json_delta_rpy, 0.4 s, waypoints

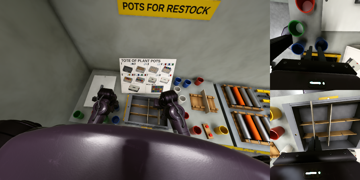R 362 -129 122, 9 0 -100, 1 100 0, 2. L 330 190 98, 0 0 -100, 100 -1 0, 18. Base. Camera 118 8 753, 50 7 -86, 13 -99 0

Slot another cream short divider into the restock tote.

{"right": {"position": {"x": 1.8, "y": 0.9, "z": -23.7}, "rotation": {"roll": -0.2, "pitch": 4.6, "yaw": -0.1}, "grip": 0.00}, "left": {"position": {"x": 0.7, "y": 0.2, "z": -0.2}, "rotation": {"roll": 0.1, "pitch": 0.0, "yaw": 0.0}}}
